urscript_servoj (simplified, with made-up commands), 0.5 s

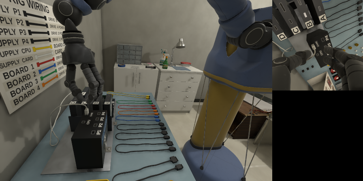R joints 169 53 122 79 -7 53 39, 390 -1041 1022, 14 14 -98, 40 90 19, 32, tips 0 -28 177, 15 26 178, -15 27 178. Torso joints 683. Base. Camera 787 -902 1231, -91 9 -41, 7 100 7
servoj([2.9486, 0.9199, 2.1271, 1.3790, -0.1182, 0.9290, 0.6823])
rq_move(201)
set_thumb([0.000, -0.028, 0.177])
set_index([0.015, 0.026, 0.178])
set_middle([-0.015, 0.027, 0.178])
set_torso([0.683])
set_base([0.000, 0.000, 0.0000])

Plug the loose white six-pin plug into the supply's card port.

servoj([2.9647, 0.8839, 1.9940, 1.4677, 0.1643, 0.7537, 0.9634])
rq_move(200)
set_thumb([0.000, -0.029, 0.176])
set_index([0.015, 0.027, 0.178])
